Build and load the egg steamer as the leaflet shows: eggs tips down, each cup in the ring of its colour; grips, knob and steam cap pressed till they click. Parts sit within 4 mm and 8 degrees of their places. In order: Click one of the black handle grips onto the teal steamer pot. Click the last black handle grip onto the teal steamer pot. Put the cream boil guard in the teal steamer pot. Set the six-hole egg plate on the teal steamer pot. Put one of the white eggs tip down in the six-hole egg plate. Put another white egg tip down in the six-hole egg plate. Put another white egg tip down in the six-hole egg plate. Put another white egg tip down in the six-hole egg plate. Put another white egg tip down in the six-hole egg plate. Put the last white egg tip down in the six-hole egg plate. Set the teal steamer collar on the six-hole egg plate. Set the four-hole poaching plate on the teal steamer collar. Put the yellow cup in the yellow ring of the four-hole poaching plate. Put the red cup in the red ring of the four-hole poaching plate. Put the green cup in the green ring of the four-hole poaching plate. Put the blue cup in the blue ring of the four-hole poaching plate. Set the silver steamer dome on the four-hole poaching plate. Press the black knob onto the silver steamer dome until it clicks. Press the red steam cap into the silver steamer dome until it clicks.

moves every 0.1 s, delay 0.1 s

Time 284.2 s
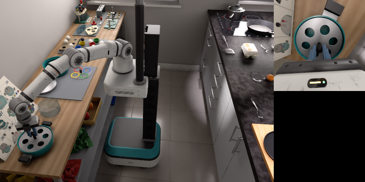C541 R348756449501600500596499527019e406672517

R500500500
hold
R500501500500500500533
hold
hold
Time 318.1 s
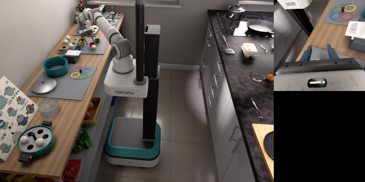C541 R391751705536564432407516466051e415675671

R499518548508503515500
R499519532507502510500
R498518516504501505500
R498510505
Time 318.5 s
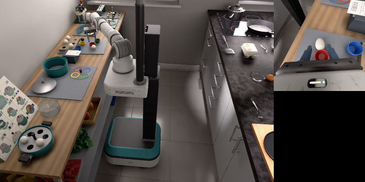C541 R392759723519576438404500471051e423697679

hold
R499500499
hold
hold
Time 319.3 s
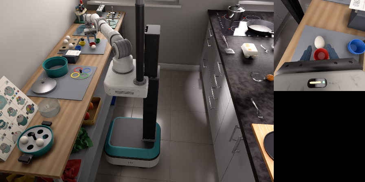C541 R392763722519576438405500470051e422695679

R504521484
R504517486
R504513490
R502507494
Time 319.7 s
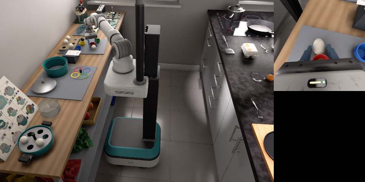C541 R393770716520576438405500470051e422689678

hold
hold
hold
R500500501500500500488
hold
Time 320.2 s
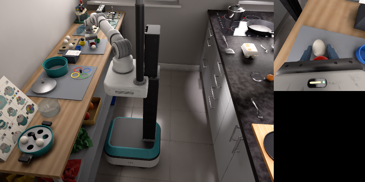C541 R393771715519576439405500470051e422687678

hold
hold
hold
hold
R500489499
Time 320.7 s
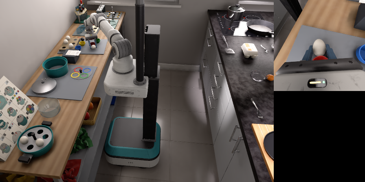C541 R393771716519576439405500470042e422687678

R500478496501499499500
R500472479501497493500
R500473460501494485500
R499478446502491480500
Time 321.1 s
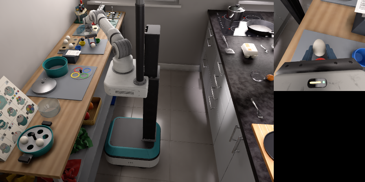C541 R393763709527575440406507467042e418673672

R499482440505488478500
R499485439508485477500
R499487440510483478500
R498489441513480479500
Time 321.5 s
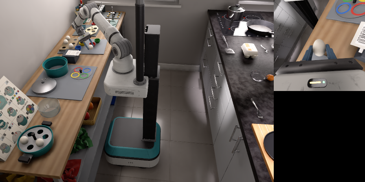C541 R393756687556567452418536455042e409660660

R498489444515477481500
R497490447517475485500
R496491451517475488500
R495492454517474491500
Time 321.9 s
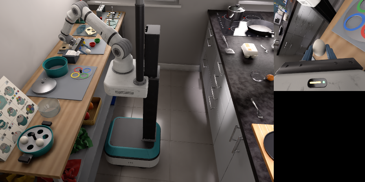C541 R392752663583555489449566445042e396650636

R494492457516472493500
R493492458515471496500
R492493459515471498500
R491494460514471501500
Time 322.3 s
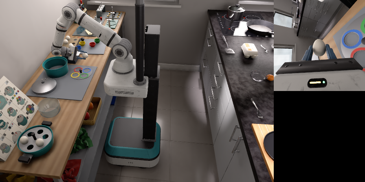C541 R390748643582542538480584450042e388644610

R490495461512471503500
R490495461510470504500
R489495460509469505500
R488495458508469507500
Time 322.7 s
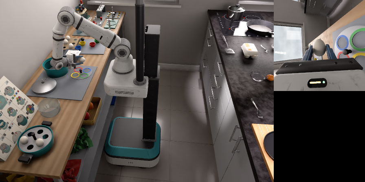C541 R386746626555533577497592462042e389640583

R487496457506469509500
R487496455503469510500
R487496453500470511500
R486497451498470512500
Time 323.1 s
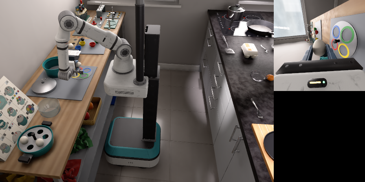C541 R380744606508529595501596471042e397637560

R486498448495470512500
R487498445492471513500
R487497442489472513500
R487498438486474513500
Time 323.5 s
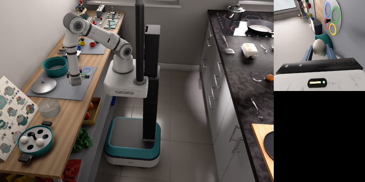C541 R374743580455533583497592462042e415632541

R488498435483475512500
R488499432480476511500
R489499430478478510500
R489499430478480508500
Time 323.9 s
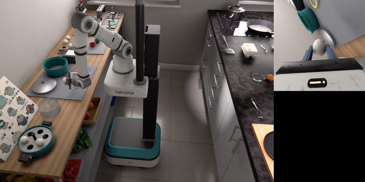C541 R369742555426539555499581441042e424628536

R490499429477482506500
R490498429477483504500
R491498429477484503500
R491499430478486502500
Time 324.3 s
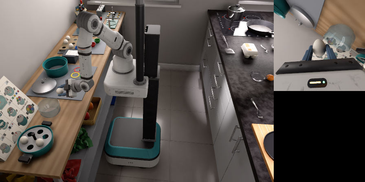C541 R366742524411543517512557419042e431627533

R491500430479487501500
R491501430480487500500
R492502430481488499500
R492503431482489498500
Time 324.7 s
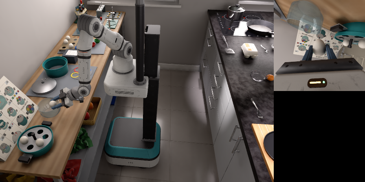C541 R363742493410542485529530409042e432630529

R492504433483489498500
R493507440486490498500
R493510449489492499500
R494512465493495499500
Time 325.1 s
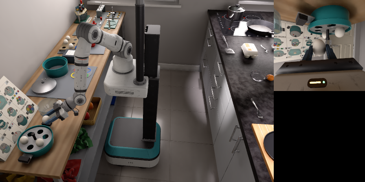C541 R361744464416538461544507411042e430638522

R495513480496497499500
R496508493
hold
R499500501
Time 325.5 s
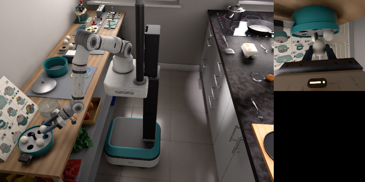C541 R360749453419536454549500413042e428645517

hold
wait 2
R499499501
hold
hold
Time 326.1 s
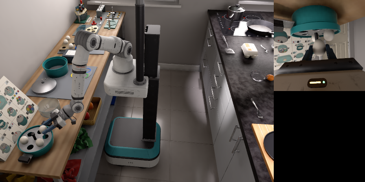C541 R359749453419536454549500413042e428645517

hold
R499507499
R498515499
R498521499
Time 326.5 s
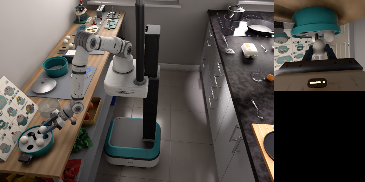C541 R359751453419536454549500413042e427646516

R499522499499499500500
R500518500
R500513501
R500506500
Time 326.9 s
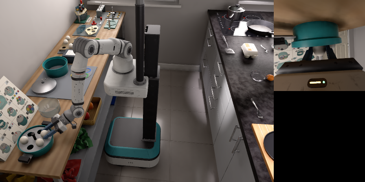C541 R358760453419536453550499413042e425654513

hold
hold
R501500500500500500510
hold
hold
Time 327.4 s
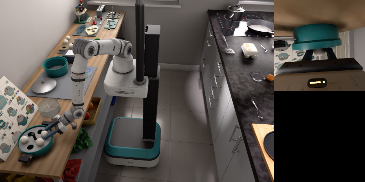C541 R358761453419536453550499413043e424654512

hold
R503495502
R509488505
R514479516499503498500
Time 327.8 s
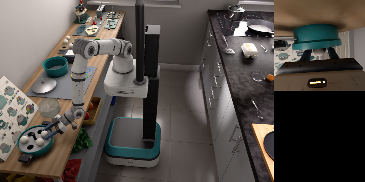C541 R359760453419536453550499413052e425654513

R515473533497508495500
R509473548494513493500
R500479560492519491500
R494486567490523490500
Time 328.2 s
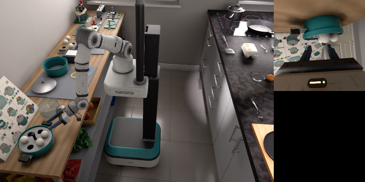C541 R364750466417539460540492409052e430640519

R492489569488526490500
R492491569487528491500
R492493568486529492500
R491495566485530494500
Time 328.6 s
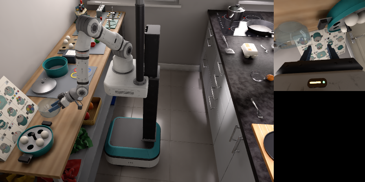C541 R362744495413547484503472404052e430629531

R492496563485531495500
R493497560485531497500
R494497557484530499500
R494498555484530500500
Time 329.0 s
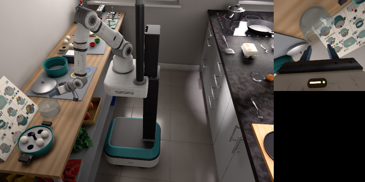C541 R358742525416553514456450425052e427623542

R494497553485531500500
R496498551485531501500
R496498548485530503500
R496499547486530504500
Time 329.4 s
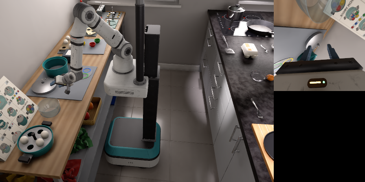C541 R356741545426558534433438460052e424621548

R497499545486530505500
R498499543487530506500
R498499542487530507500
R498499541487530507500
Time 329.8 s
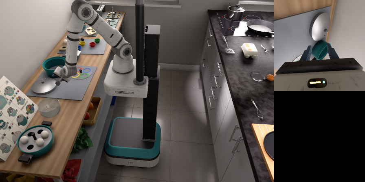C541 R354741565441562551430429506052e420619556

R498499540488530508500
R498499539488529509500
R498500538489529509500
R498500538489530510500
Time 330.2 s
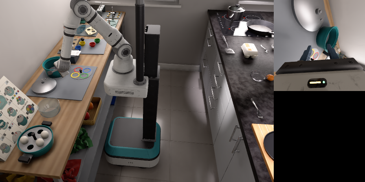C541 R353741583458567561452427548052e416618565

R499500537490530510500
R499500536490529510500
R499500535490529511500
R498500535491530512500
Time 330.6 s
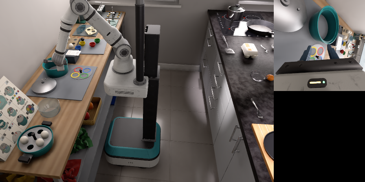C541 R353741599477573564491433573052e413618574

R498500535492530511500
R498501534492529511500
R498500534492529512500
R498500534493530513500
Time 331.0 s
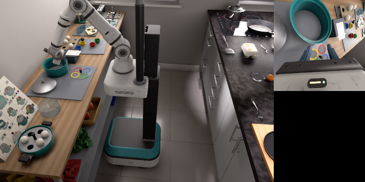C541 R352741615492579561536446576052e410619584

R497501535493530513500
R497501535494530512500
R497501535494530512500
R497501534494530513500
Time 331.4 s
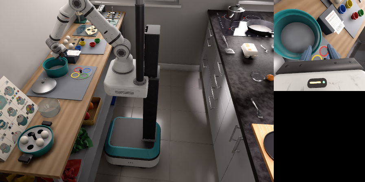C541 R350742632504586552580466550052e408621597

R497501535495529513500
R496501535495529513500
R495501535495530513500
R495501536495530513500
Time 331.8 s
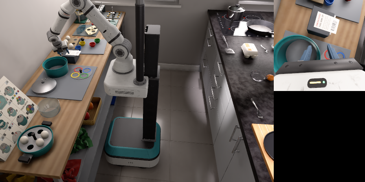C541 R349742645507590542597484516052e407623605

R496501537495530513500
R496502538495530513500
R495502539496530513500
R494502540496529513500
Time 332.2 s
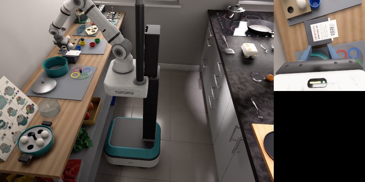C541 R346743662506595531596503471052e407626616

R493502541496529513500
R493502542495530513500
R493502543495530513500
R493502544496529514500
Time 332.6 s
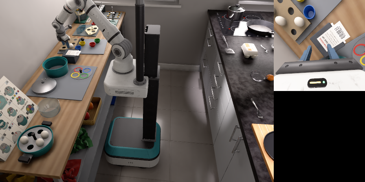C541 R343744680500597523571516431052e407631628

R493502546496529514500
R493502548496529514500
R492503550496529515500
R491504552496529516500
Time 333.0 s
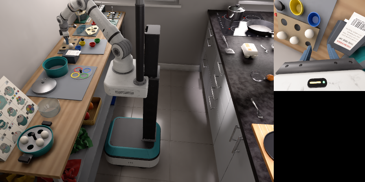C541 R340745703487598518524521405052e408640643

R491505555495529516500
R491506558495528516500
R490507560496527517500
R489508559497525517500
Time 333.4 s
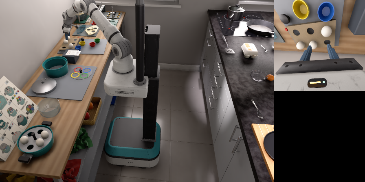C541 R336747724474595518483514403052e409650653

R489511554498522516500
R490513542499516512500
R490514526500509508500
R493510513500504505500
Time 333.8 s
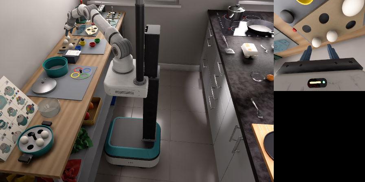C541 R331752748460588525449501414052e410671665

R496505504
hold
hold
hold
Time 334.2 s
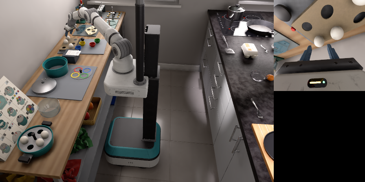C541 R330754750457587526447499415052e409673666

hold
hold
R501499499
hold
hold
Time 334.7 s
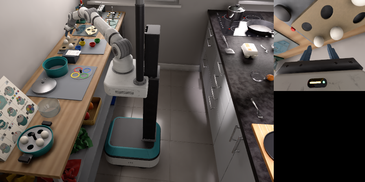C541 R330754750457587526447500415052e409673666

hold
R498507502
R495514504
R493521505
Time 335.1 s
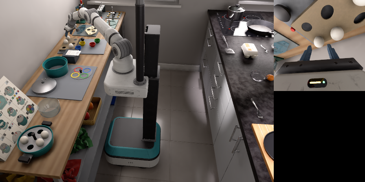C541 R329756751457587526447500415052e409674666

R491523507
R492520506
R494514504
R496506502
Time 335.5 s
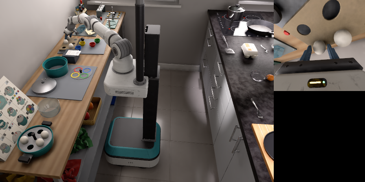C541 R326765753458587526447500415052e407688668

hold
hold
hold
R501500500500500500488
hold
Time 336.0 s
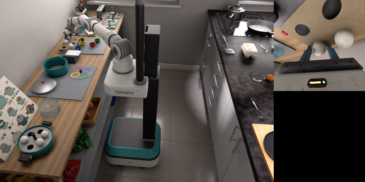C541 R325766753457587526447500415052e407691668

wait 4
R500499500500500500497
hold
hold
hold
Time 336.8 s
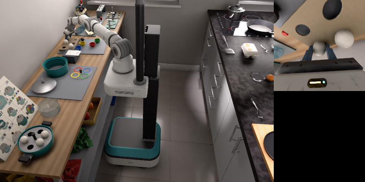C541 R325766753457587526447500415042e407691668

R500489500
R500476498
R500462489501497500500
R500455476500494500500
